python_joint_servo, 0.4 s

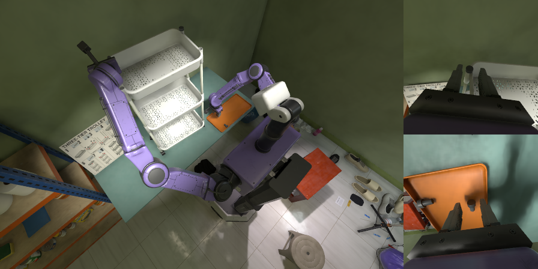R joints 104 24 33 91 -63 -55 161, 500 -220 51, 0 -14 -99, 100 1 0, 42. L joints 132 38 91 56 75 77 -15, 676 273 763, 88 -25 -41, -27 -96 0, 38. Torso joints 826. Base. Camera 10 379 1259, 33 -29 -90, -70 -72 -2
right.servo_j([1.823, 0.422, 0.582, 1.596, -1.108, -0.961, 2.808])
right.gripper.move(0.042)
left.servo_j([2.300, 0.660, 1.593, 0.977, 1.311, 1.340, -0.257])
left.gripper.move(0.038)
torso.move(0.826)
base.move(0.000, 0.000, 0.000)

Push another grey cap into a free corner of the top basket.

right.servo_j([1.740, 0.385, 0.568, 1.524, -1.142, -0.901, 2.793])
left.servo_j([2.300, 0.660, 1.593, 0.978, 1.310, 1.339, -0.257])
